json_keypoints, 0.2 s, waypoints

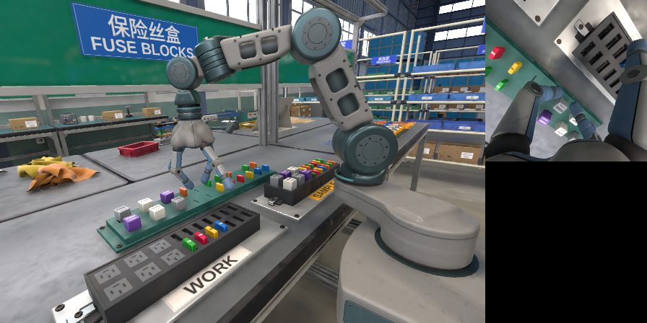R 532 150 109, -1 0 -100, 5 100 0, 25, tips 0 -22 157, 124 0 138, 0 22 158, -124 0 138. Base. Camera 69 504 326, 62 -73 -29, -77 -64 -4
{"arm": {"points": [533.1, 149.9, 228.9, 530.9, 127.6, 108.9, 533.3, 172.1, 108.9], "thumb": [0.0, -21.6, 157.1], "index": [123.8, 0.0, 137.9], "middle": [0.0, 21.9, 157.7], "ring": [-124.0, 0.0, 138.1]}, "base": [0.0, 0.0, 0.000]}

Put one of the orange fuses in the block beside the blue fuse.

{"arm": {"points": [588.5, 134.9, 227.3, 587.4, 112.8, 107.3, 589.8, 157.1, 107.3], "thumb": [0.0, -21.9, 157.2], "index": [123.1, 0.0, 138.6], "middle": [0.0, 22.2, 157.7], "ring": [-123.8, 0.0, 138.3]}}
